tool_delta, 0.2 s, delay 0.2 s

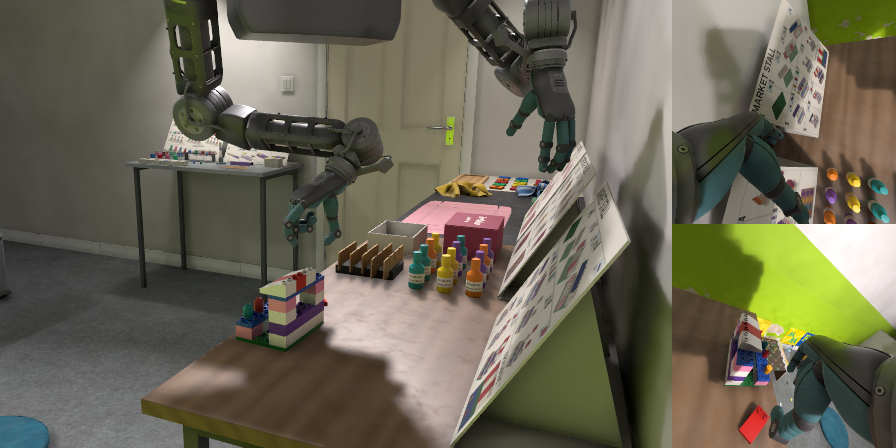R -42 266 988, -8 100 -6, -84 -10 -53, 36, tips 15 12 113, 15 82 114, 6 44 74, -10 40 66. L 348 82 999, -16 89 43, -30 -46 83, 96, tips 15 12 123, 21 -106 124, 4 -106 125, -13 -107 122. Base. Camera 390, 0 22 97, 100 -2 0

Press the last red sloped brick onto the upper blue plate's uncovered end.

R489484555497496533501t501500500i500500500m500500500r500500499 L500500500 B500500500
